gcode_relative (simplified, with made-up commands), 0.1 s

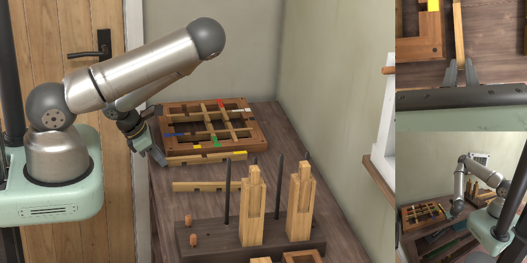R 309 233 21, 55 1 -83, 2 -100 0, 12. Base. Camera 157 -1336 1041, 14 85 -51, 99 -15 1

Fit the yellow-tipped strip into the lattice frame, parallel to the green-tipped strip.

G91 G1 X0.7 Y-3.0 Z-0.3 A0.1 B0.0 C0.1 S26.5
